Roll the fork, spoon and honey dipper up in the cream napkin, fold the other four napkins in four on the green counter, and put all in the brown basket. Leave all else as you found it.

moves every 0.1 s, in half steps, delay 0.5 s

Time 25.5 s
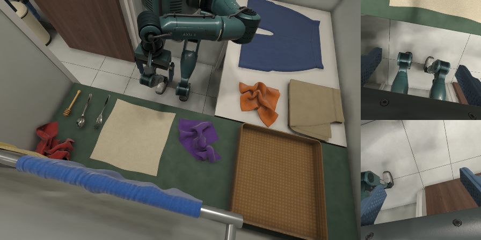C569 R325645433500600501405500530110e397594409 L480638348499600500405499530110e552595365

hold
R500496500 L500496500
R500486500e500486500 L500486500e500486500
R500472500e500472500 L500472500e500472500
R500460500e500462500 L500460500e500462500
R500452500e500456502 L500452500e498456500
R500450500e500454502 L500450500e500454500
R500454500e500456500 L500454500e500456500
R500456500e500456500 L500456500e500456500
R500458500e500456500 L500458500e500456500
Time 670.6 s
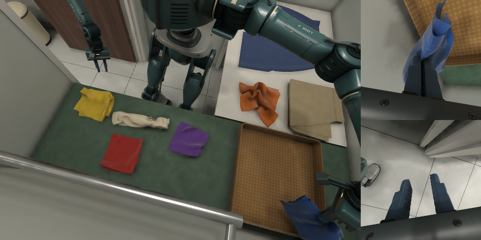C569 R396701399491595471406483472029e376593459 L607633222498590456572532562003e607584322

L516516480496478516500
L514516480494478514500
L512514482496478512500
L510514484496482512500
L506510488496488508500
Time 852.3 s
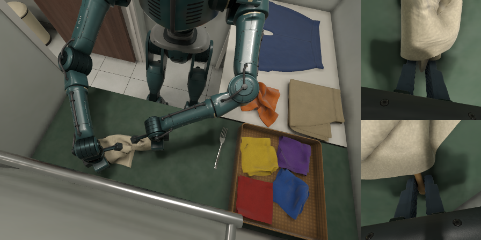C569 R422687269486598490558500418013e412621346 L481687291500600500495500600016e549608314

L500502500500500500495
L500504500500500500495
hold
hold
L500502500
hold
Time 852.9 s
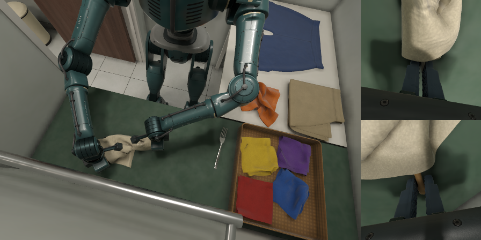C569 R422687269486598490558500418013e412621346 L481687291500600500495500600002e549608314

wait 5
L502502500502498500500
L502498500502496500500
L504494500500496498500
L506490502500496498500
L508490502500494500500
L506490502500494500500
L506490502500494500500
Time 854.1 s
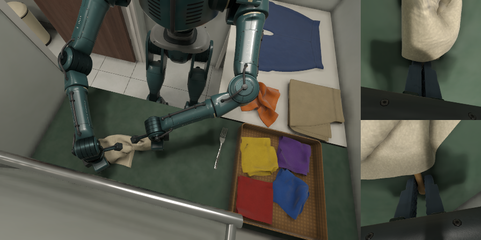C569 R422687269486598490558500418013e412621346 L481687291500600501494499600002e549608314

L506490504500494500500
L508494504500494500500
L510496504500494500500
L510496504500496500500
L510496504500496500500
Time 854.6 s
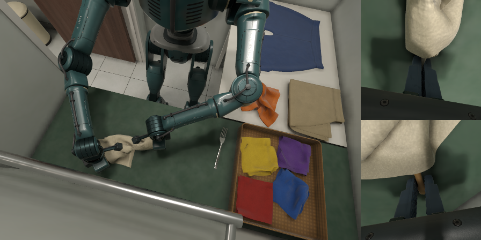C569 R422687269486598490558500418013e412621346 L483684292500600500489500599002e552607313

L510498504500494500500
L510500504
L510498506500496500500
L510498506500496500500
L512498504500496500500
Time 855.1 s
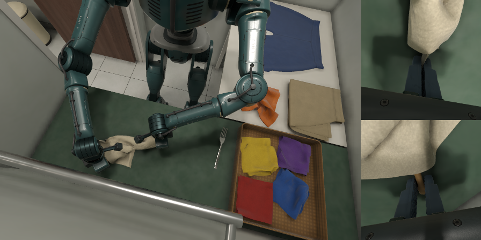C569 R422687269486598490558500418013e412621346 L485683293500600500485500599002e555606313

L510500504500496500500
L510500506500496500500
L510498506502496500500
L510498506502496500500
L510498504500496500500
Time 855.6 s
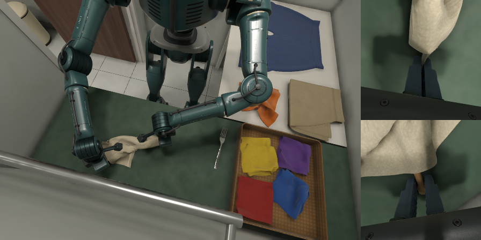C569 R422687269486598490558500418013e412621346 L488682294500600500480500598002e558606313

L512500504500496500500
L510500506500496500500
L510500506500496500500
L510498506500496500500
L510498506500496500500
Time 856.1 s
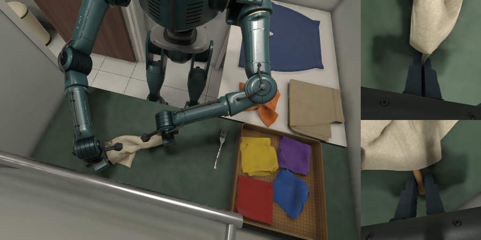C569 R422687269486598490558500418013e412621346 L491682296500600501477499597002e561606313

L510498504500496500500
L512500504
L512500504500496500500
L510500506
L508498506500496498500
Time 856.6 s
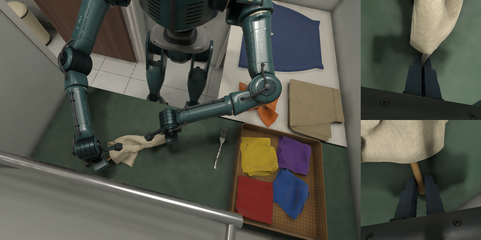C569 R422687269486598490558500418013e412621346 L494682297500600501473499596002e565606313

L510498506
L512500504500498500500
L512500506500498500500
L510500506500498500500
L510498506500496500500
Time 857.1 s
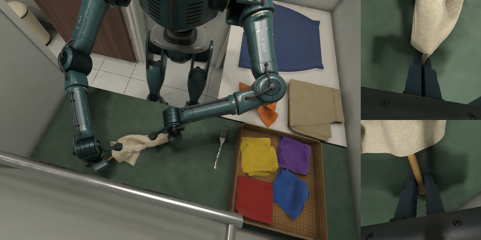C569 R422687269486598490558500418013e412621346 L497682299500600500471500596002e567606313

L510500506e510492500
L510500506
L510498504500498500500
L510500506
L510500506500496500500
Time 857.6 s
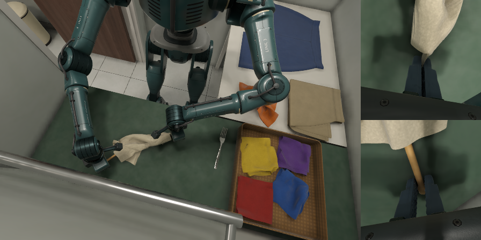C569 R422687269486598490558500418013e412621346 L500681300500600500468500595002e571605314

L510500506
L510500506
L508500504500498500500
L508500504
L506500504500498500500
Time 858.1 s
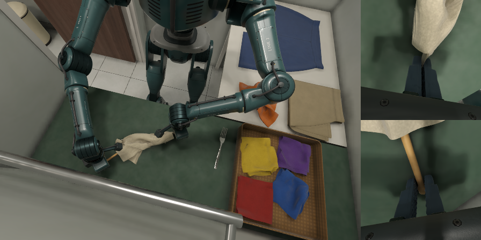C569 R422687269486598490558500418013e412620346 L502681301500600500466500594002e573604314

L502500502
hold
hold
hold
L506498502
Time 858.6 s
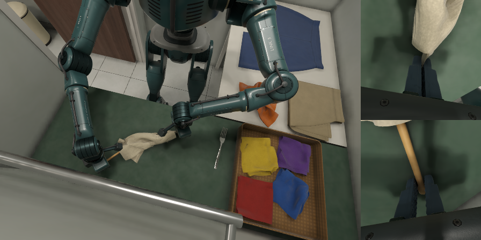C569 R422687269486598490558500418013e412620346 L505681303500600500464500593002e576604315

R498498500500502500500 L512498506500502500500
R496498500 L522500508
R494498500500502500500 L528500510500502500500
R492496500500504500500 L530498510502504500500
R488496502 L532498508502504500500
R486498504500502500500 L532500504500504500500
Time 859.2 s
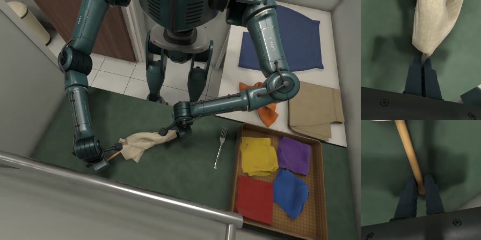C569 R422687269486598490557500418013e412620346 L506681303500600500465500594002e577604315

R486498504500502500500 L534500502500506500500
R482496506 L540500500500506500500
R478496510 L542500498500506500500
R474498512 L534500496500506500500
R470498514500496500500 L522500498500506500500
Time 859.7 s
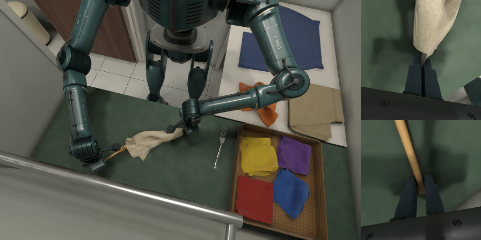C569 R419686269485598490555500417013e410620347 L514681305500600500468500595002e585603317

R464500522500486500500 L512500498500504500500
R460502530500480500500
R458500536500476500500
R460500536502476500500 L500500500
R470500532502480500500 L502500500
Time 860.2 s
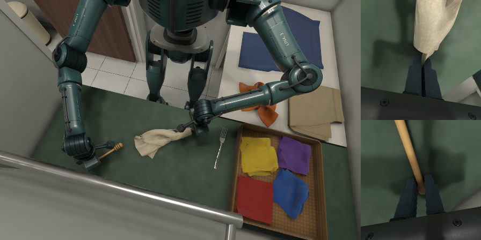C569 R413685272485598490556500417013e405620350 L523681305500600500473500596002e593601321

R480502524500482500500
R488504516500488500500 L502500500
R492506508
R496506504500498500500
hold
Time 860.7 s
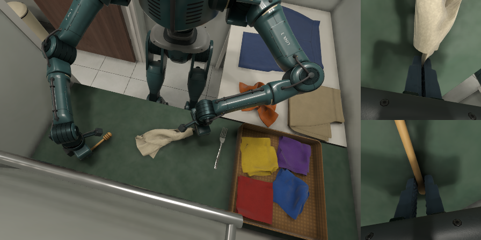C569 R403685281488598488571500430013e394620360 L524681305500600500474500597002e593601321

R500502502
hold
hold
hold
R500500498498500502490
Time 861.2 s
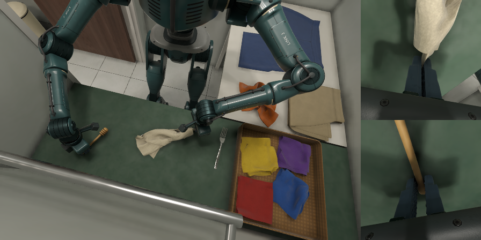C569 R401687283488598487575500434013e391621363 L524681305500600500474500597002e594601321

R502500498494500506505
R502500500492500506500
R500500500494500504510
R498500500496500502508
hold
hold
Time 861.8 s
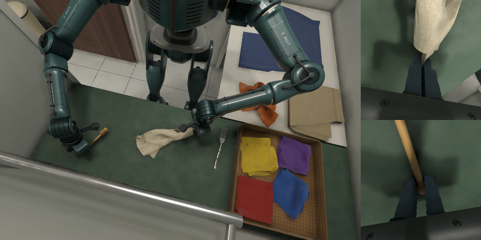C569 R401687283486598485575500434013e391621363 L524681305500600500474500597002e594601321

R500500500500500500505
hold
hold
hold
hold
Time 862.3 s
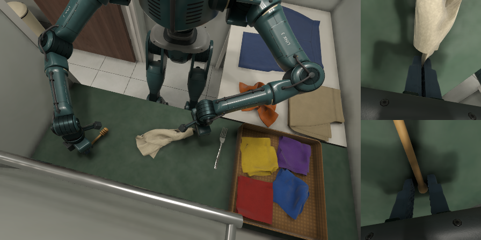C569 R401687283485597481576500434021e390621365 L524681305500600500474500597002e594601321

hold
R500490500502502500500
R502478500502504498503
R504464502500506496500
R504460504500508496503
R508464504502508494500
R512470506504512492506
R524474508504516488500
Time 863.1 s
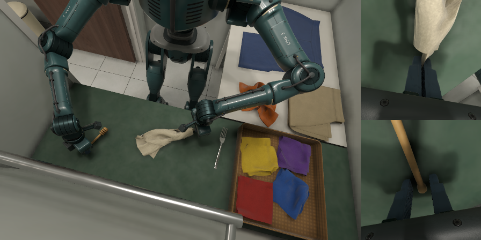C569 R401685283485597482575500434026e390620364 L524681305500600500474500597002e594601321

R536478510504522484507
R550482512504524484500
R562484511504522484507
R572486513506522482500
R574488513506524484506
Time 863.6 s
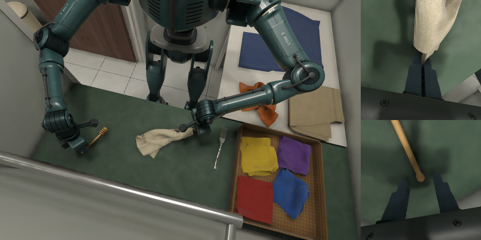C569 R403676285489598485568497427038e389618364 L524681305500600500474500597002e594601321

R576490511506524484500
R576494511504522484506
R568498511506522486500
R562500509508520490505
R560502507508518494500
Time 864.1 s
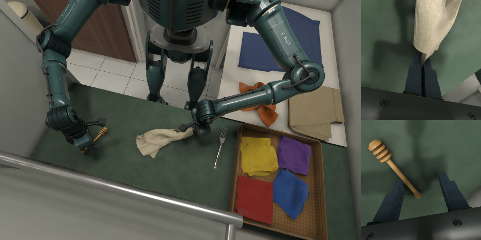C569 R419671288502600490550491414056e392621362 L524681305500600500474500597002e594601321

R558504507508518498505
R558506507508518498500
R558508505508518498504
R552508506508516498500
R544508504508514498500
